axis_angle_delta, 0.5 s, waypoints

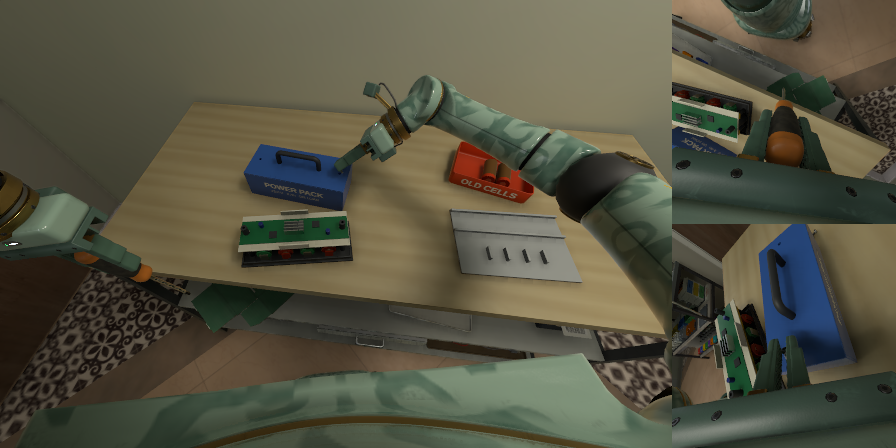R 562 -56 108, -7 79 -61, 85 -27 -45, 7. L 320 285 185, -1 -21 -98, 7 98 -20, 29. Base. Camera 143 -6 521, 54 -5 -84, -9 -100 0

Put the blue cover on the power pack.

right position: 0.1 -0.4 0.2; rotation: 0.62 -0.69 0.37 39.6; gripper: 0.0
left position: 0.0 0.0 0.0; gripper: 0.0
base: 0.0 0.0 0.0
